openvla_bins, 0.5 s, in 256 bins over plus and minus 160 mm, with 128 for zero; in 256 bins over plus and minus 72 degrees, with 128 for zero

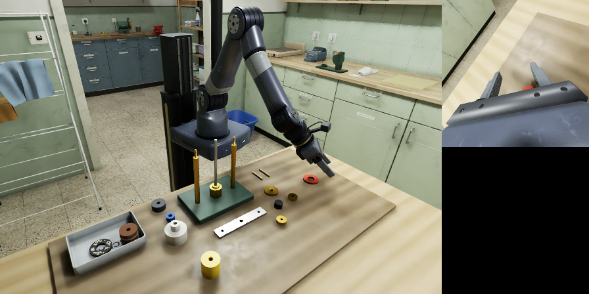R 353 66 885, 69 68 24, -17 47 -86, 64. Base. Camera 1360, 1 -88 -48

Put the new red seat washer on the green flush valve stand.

90 128 122 128 128 128 148 128 128 128
